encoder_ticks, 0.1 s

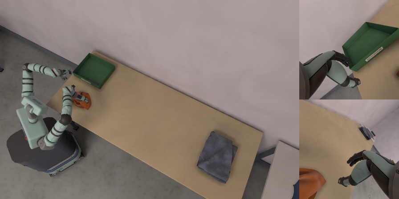R joints 151 35 -105 87 143 -118 162, 559 -23 978, 0 0 -100, 65 -76 0, 47, tips 12 9 105, 18 70 105, 4 69 105. L joints 135 88 -88 115 121 -116 123, 550 293 1000, -1 0 -100, -84 -55 1, 50, tips 13 -8 104, 18 -70 105, 4 -71 105. Torso joints 92. Base. Camera 572 -1040 2741, 26 36 -90, 83 -55 2
3764,2447,852,3043,3670,702,3891,47,12,9,105,18,70,105,4,69,105,3584,3054,1048,3354,3422,728,3452,50,13,-8,104,18,-70,105,4,-71,105,92,0,0,2048

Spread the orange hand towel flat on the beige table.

3755,2444,851,3049,3659,712,3895,38,13,16,104,18,65,105,4,66,105,3584,3054,1048,3353,3422,728,3451,49,13,-8,104,18,-70,105,4,-71,105,92,0,0,2048
